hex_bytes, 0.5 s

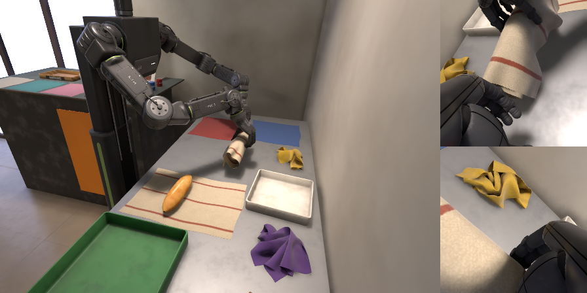R 116 482 929, -16 99 4, 95 16 -26, 55, tips 15 -11 103, 17 58 106, 3 56 106, -11 53 102, -23 50 92. L 97 471 1127, -25 97 6, -48 -18 86, 32, tips 13 -17 104, 17 -61 105, 3 -62 106, -10 -63 102, -23 -64 92. Base. Camera 1383, 1 48 88, 100 -3 0

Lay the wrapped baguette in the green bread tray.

80174676A80080080080180080080080080080080080080080080080080080080080080080080080080099C800800800800800800800800800800800800800800800800800800
